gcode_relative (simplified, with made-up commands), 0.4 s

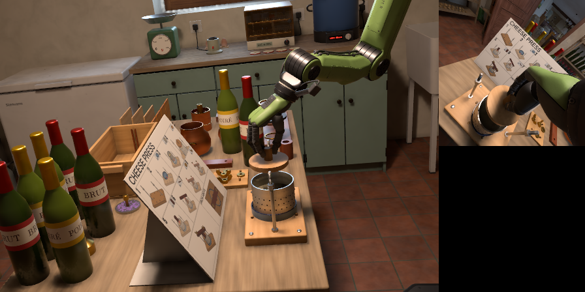R 475 -305 960, -1 -2 -100, 89 -45 1, 14, tips 15 33 124, 22 62 126, 4 60 125, -13 54 122. Base. Camera 1163 506 1408, -52 -77 -37, -80 59 -12

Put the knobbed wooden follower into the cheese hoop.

G91 G1 X-6.1 Y-0.7 Z-21.8 A1.1 B0.0 C-0.6 S0.2
M100 (thumb) 1.1 -0.7 0.9
M100 (index) -0.6 -1.0 0.7
M100 (middle) 0.3 -1.2 -0.9
